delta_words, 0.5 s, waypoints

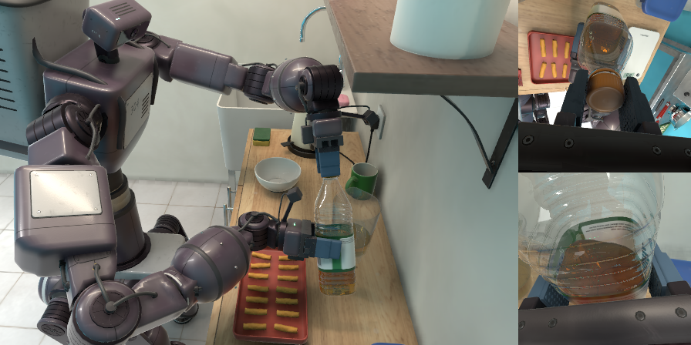R 160 591 591, 99 4 -15, -12 -40 -91, 76. L 144 446 657, 11 90 -42, -1 -43 -90, 36. Camera 761, 0 57 82, 100 0 0

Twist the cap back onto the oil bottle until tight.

R left 1 up 3 away 1 tipnear 1 tipright 1 close 9 L down 2 tipaway 8 cw 58 tipright 28 close 6
